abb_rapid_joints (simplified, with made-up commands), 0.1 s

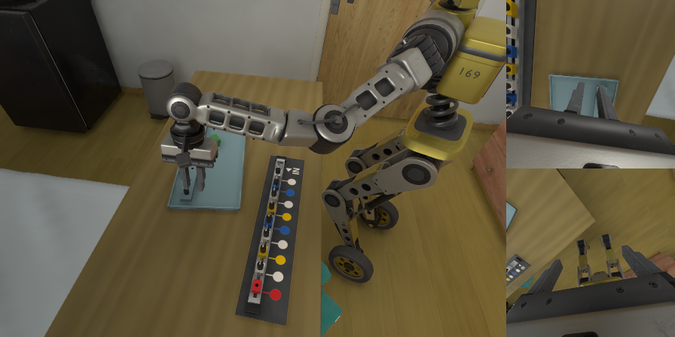R joints 123 18 -87 98 -57 98 -97, 341 -16 300, 0 0 -100, 0 -100 0, 110. L joints 42 73 -16 54 -126 103 -96, 345 693 97, -7 13 -99, 90 45 0, 24. Torso joints 367. Base. Camera -30 984 641, 39 -56 -73, -81 -59 1
T_ROB_R: MoveAbsJ [123.3,18.2,-87.3,98.4,-56.6,97.6,-96.7], v10, fine, tool0;
T_ROB_R: g_MoveTo 110.0;
T_ROB_L: MoveAbsJ [42.3,73.1,-16.4,53.9,-125.6,102.8,-96.3], v10, fine, tool0;
T_ROB_L: g_MoveTo 24.2;
Set_torso [366.5];
Set_base [0.0,0.0,0.0];

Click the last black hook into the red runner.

T_ROB_R: MoveAbsJ [123.3,18.2,-87.2,98.5,-56.5,97.6,-96.6], v10, fine, tool0;
T_ROB_L: MoveAbsJ [52.6,65.9,-22.5,47.8,-134.1,101.3,-97.4], v500, fine, tool0;
